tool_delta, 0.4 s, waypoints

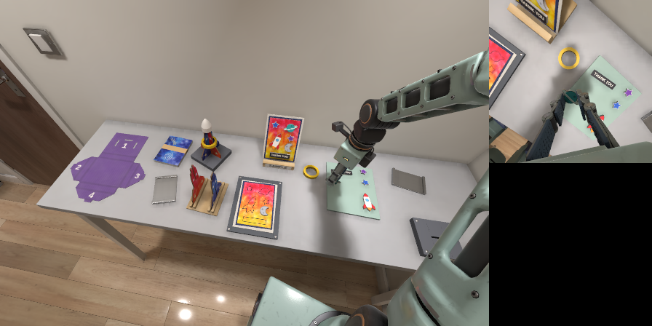R 299 612 415, -4 100 5, 73 -1 68, 28. Base. Camera 693, 0 79 61, 100 0 0

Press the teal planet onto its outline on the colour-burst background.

R587378495503500465472
